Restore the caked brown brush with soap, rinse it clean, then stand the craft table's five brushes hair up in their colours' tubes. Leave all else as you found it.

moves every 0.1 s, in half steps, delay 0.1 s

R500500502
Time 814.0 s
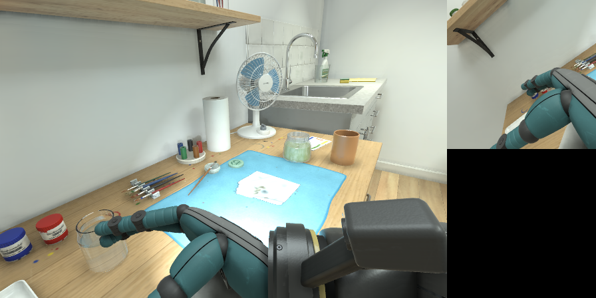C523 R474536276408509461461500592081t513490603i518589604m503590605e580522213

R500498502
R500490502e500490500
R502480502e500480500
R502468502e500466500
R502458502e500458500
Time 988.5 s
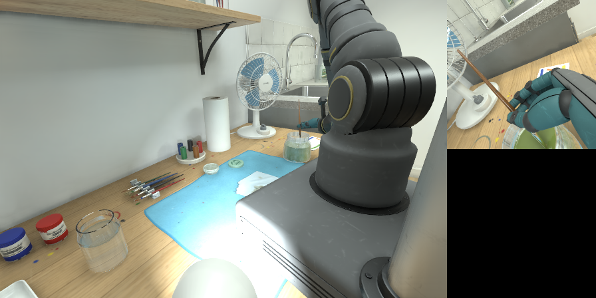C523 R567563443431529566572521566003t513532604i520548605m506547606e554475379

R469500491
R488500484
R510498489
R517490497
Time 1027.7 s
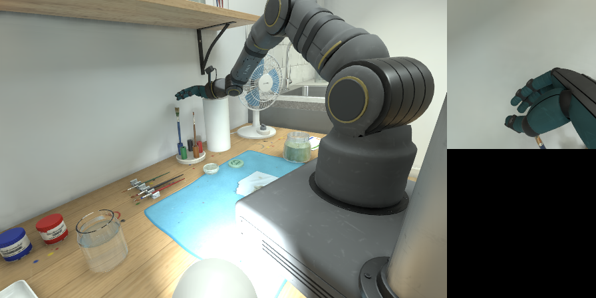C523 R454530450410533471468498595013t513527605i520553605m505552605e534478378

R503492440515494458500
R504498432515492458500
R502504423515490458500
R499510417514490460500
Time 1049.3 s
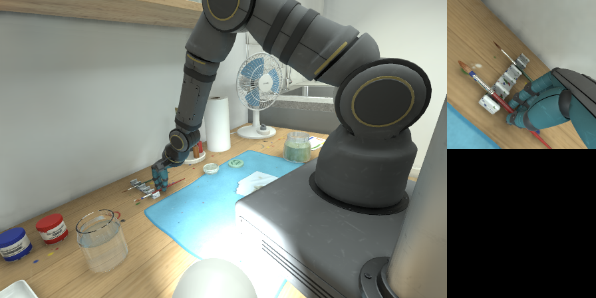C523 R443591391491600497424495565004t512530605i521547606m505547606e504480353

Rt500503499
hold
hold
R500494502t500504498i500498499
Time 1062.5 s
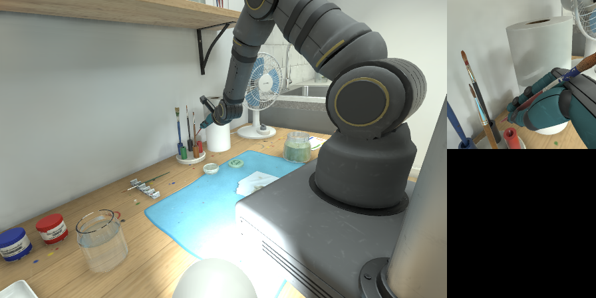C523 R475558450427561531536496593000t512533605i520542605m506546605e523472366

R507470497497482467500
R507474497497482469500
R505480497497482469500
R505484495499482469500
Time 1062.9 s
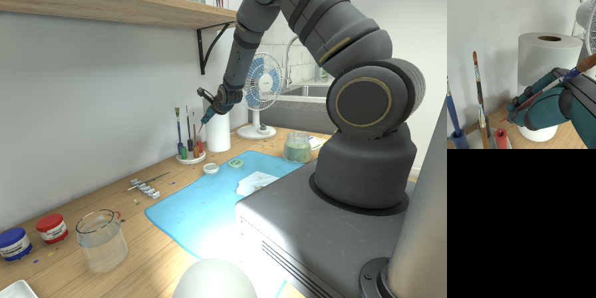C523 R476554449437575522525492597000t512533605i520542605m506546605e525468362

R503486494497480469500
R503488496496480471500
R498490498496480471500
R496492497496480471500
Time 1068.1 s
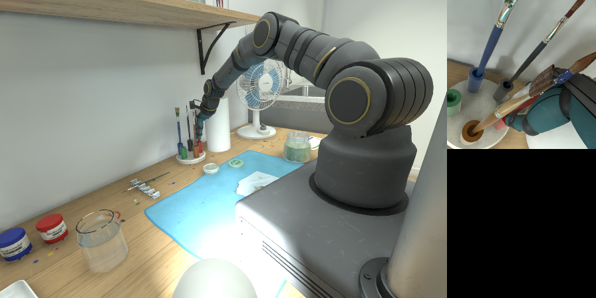C523 R468573456485596478460514590015t513526604i520553606m506554605e528492385

Ri500501499
hold
hold
R502494500
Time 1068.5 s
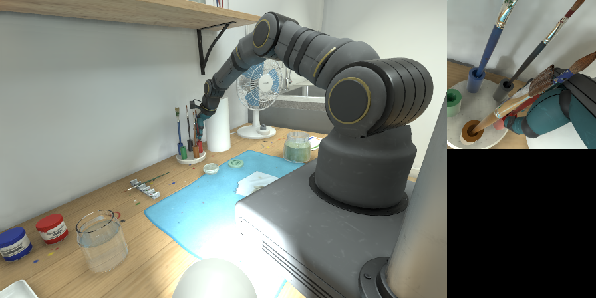C523 R468573456485596478460514590017t513525605i520554605m506554606e528492385

R502488500
R502472500
R502458500
R504438503
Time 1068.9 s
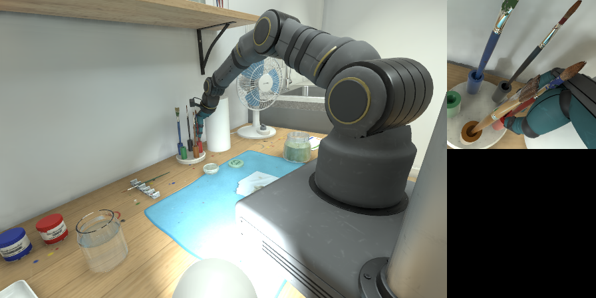C523 R468570456485596478460514590017t513525605i520554605m506554606e529491384

R504422503
R502408500
R502398500
R500396500
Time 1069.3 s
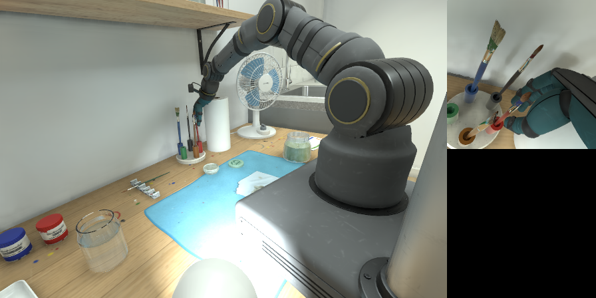C523 R468556456484596478460514590017t513525605i520554605m506554606e530486382

R502398500
R505412493
R512428486500498498500
R527454470502494498500
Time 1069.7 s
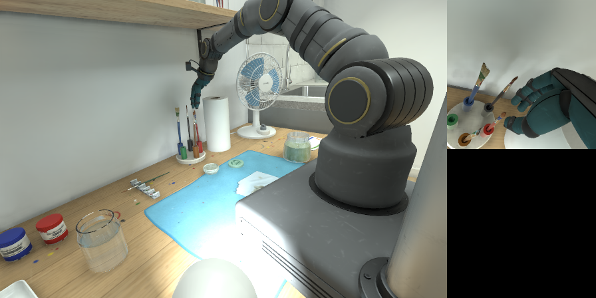C523 R469539456485596478460514590017t513525605i520554605m506554606e531480378

R542476454504492499500e546440463
R554492436506490501500e556430450
R556502424506488501500
R541514415506486499500
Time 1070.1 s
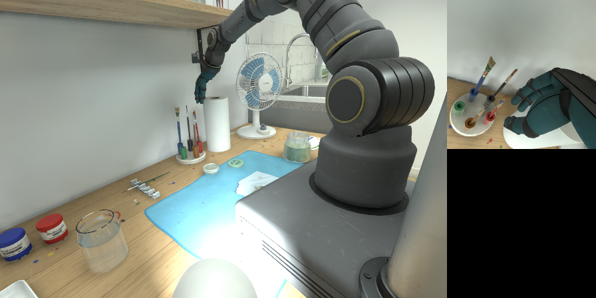C523 R477535445486597481454510588017t513525605i520554605m506554606e540467369

R518524412506484499500
R484536408508482499500
R456544408508482499500
R433550413508482499500
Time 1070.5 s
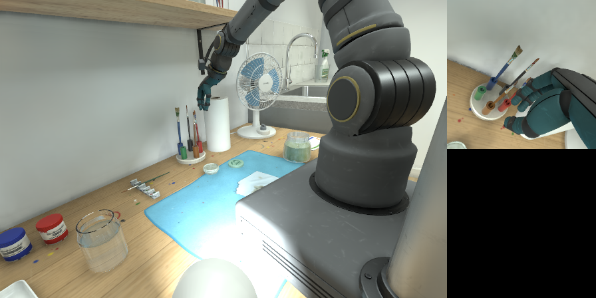C523 R476540430488598485446506584017t513525605i520554605m506554606e543461360

R421554419508482499500
R414558430508480499500
R406562441510480500500
R400564450510480500500
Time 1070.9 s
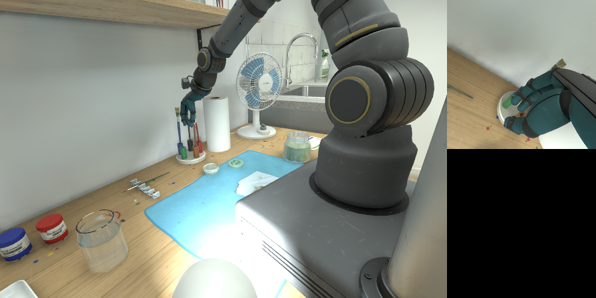C523 R462551417490599489436502577017t513525605i520554605m506554606e535462359

R396564456510480500500
R397566458510482500500
R399566460512482502500
R408568466510484502500
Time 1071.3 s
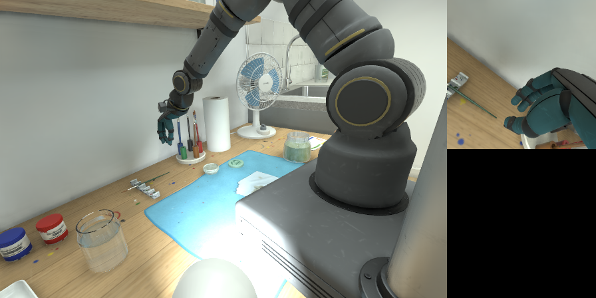C523 R443562409491599494428498569017t513525605i520554605m506554606e520470360

R421570474508486501500
R440570485
R457566493
R472552498
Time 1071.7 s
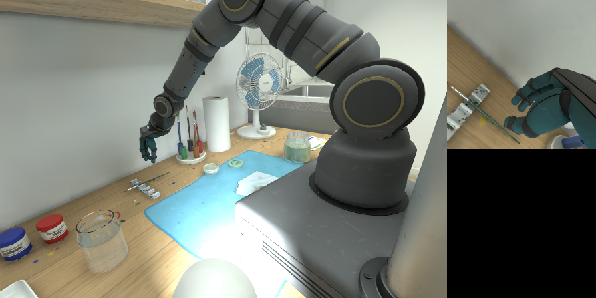C523 R431575405492600497423496564017t513525605i520554605m506554606e508480359

R486536502
R494516501
R500506502
hold
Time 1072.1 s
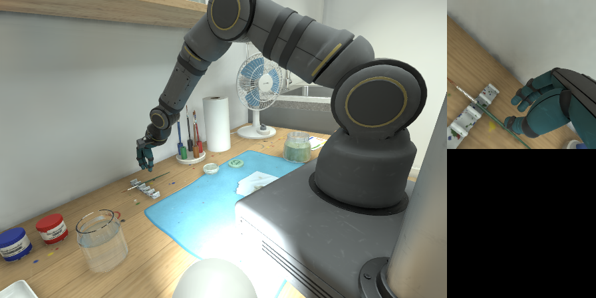C523 R429579405491600497424495564017t513525605i520554605m506554606e505483359

hold
R500504500502498500500
R500512500
R498524500
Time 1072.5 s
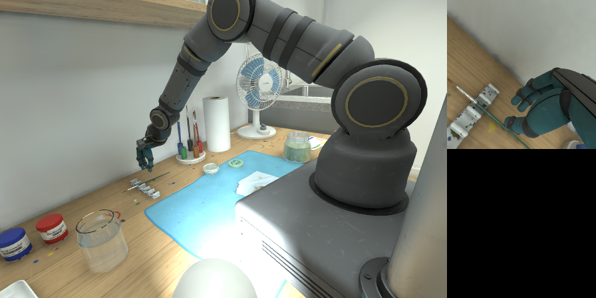C523 R429580405491600498423495564017t513525605i520554605m506554606e505484359

R496534499500496498500
R496540499
R498544500500496498500
R498538500502498500500
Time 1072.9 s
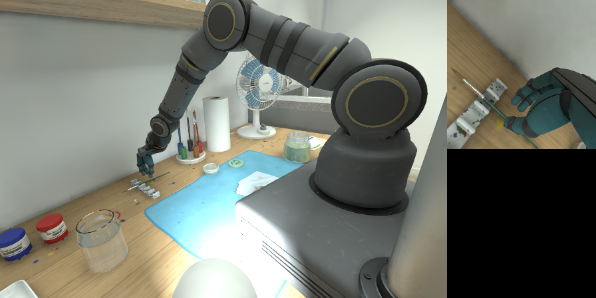C523 R428587405492600498422495562017t513525605i520554605m506554606e502489360

R498530500
R498518500
R500508502
R502504500
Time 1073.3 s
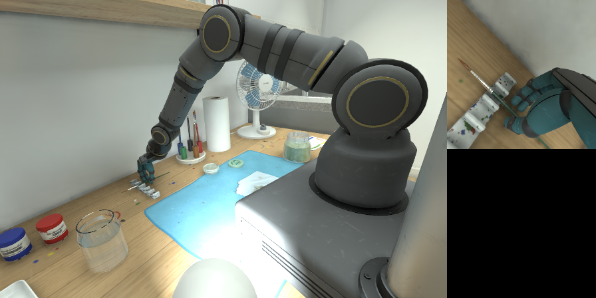C523 R428591405492600499422495562017t513525605i520554605m506554606e501492360

hold
R502500500
hold
hold
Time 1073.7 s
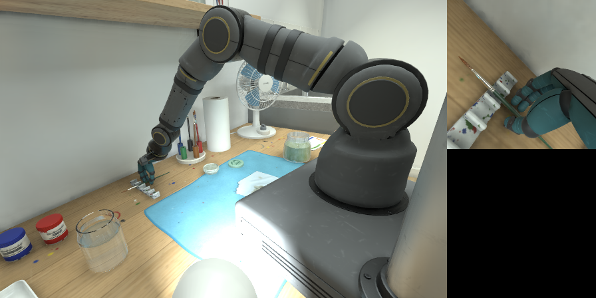C523 R428592405492600499422495562017t513525605i520554605m506554606e501492360

Rt500506500i500496500m500494500
hold
Rt500506500i500495500m500494500
Rt500505500i500495500m500494500
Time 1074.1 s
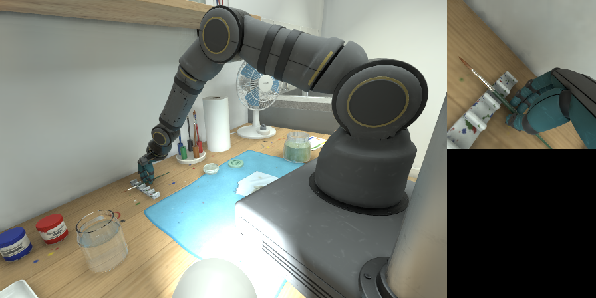C523 R428592405492600499422495562007t513530605i520550605m506548606e501492360

Rt500505500i500495500m500494500
Rt500501500i500495500m500499499
Rt500503499i500499500m499498499
hold
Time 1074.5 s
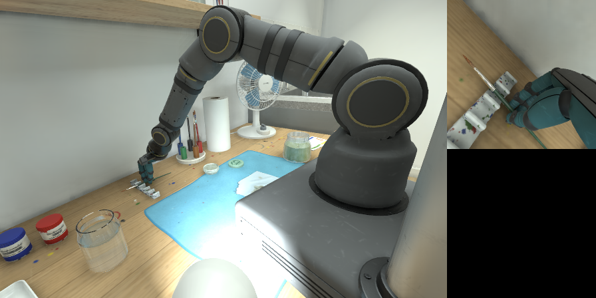C523 R428592405492600499422495562003t513531605i520546606m506546606e501492360

Rm500497499
hold
Ri500499499m500498499
hold
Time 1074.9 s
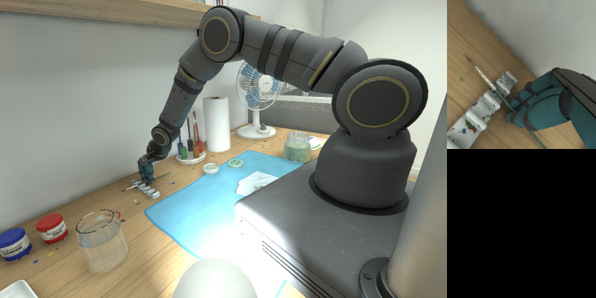C523 R428592405492600499422495562002t513531605i520547606m506545606e501492360

hold
R500492502t500504498i499498499
R500484500
R502468500t500504499
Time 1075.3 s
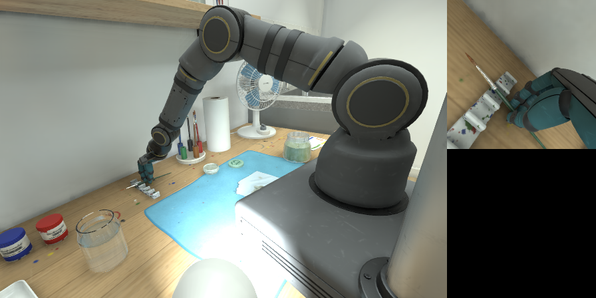C523 R427591405492600499422495562002t513532604i520547605m505545606e501491360

R502458500i500499500m500498499
R502456502
R502466502
R502480500
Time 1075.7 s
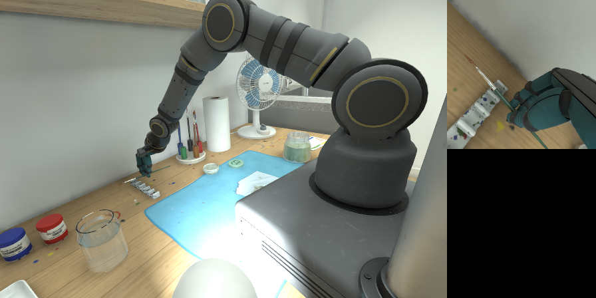C523 R428584405492600499422495562002t513532605i520547605m506545606e503487360

hold
hold
hold
R502494502499502504500
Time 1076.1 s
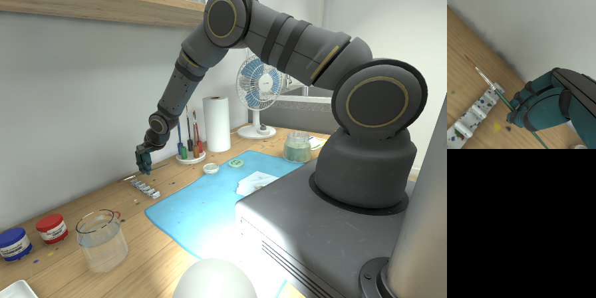C523 R428583405492600499422495562002t513532605i520547605m506545606e503486359

R502490502501504508500
R502482502502508514500
R502478500503512521500
R500474502504518529500
